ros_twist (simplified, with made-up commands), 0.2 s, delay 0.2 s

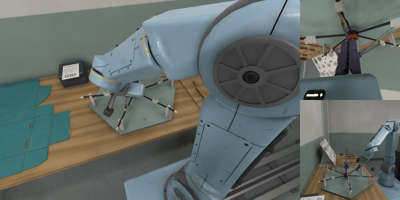R 412 118 862, 40 -23 -89, 50 87 0, 3. Base. Camera 14 159 1267, 63 -22 -75, -33 -95 0

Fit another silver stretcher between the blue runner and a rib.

twist: {linear: {x: -0.001, y: 0.003, z: -0.035}, angular: {x: 0.11, y: 0.17, z: 0.00}}
gripper: {position: 0.000}
cmd_vel: {linear: {x: 0.000, y: 0.000}, angular: {z: 0.00}}
